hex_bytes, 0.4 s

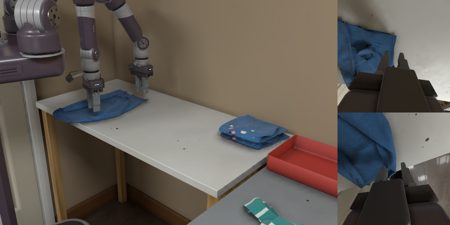R -307 557 1401, -1 100 -1, 55 0 -83, 41. L -123 557 1610, -1 100 0, 80 1 -60, 28. Base. Camera 624, 0 38 92, 100 0 0

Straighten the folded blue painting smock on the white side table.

7F57B695E8007FD88591A8017D89647E87F67B8B39800800800
